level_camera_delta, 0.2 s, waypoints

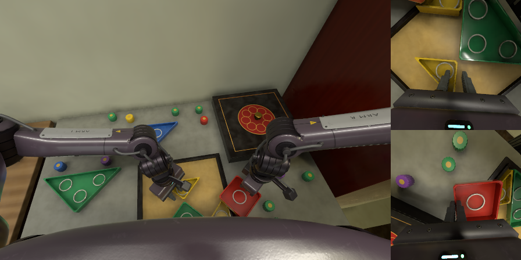R 187 620 176, -1 100 0, -69 -1 -73, 3. L -70 662 160, 20 97 -15, -58 0 -81, 28. Base. Camera 1498, 0 84 55, 100 0 0

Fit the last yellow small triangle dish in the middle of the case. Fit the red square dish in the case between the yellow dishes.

R500500500500500500497 L500500500 B500500500
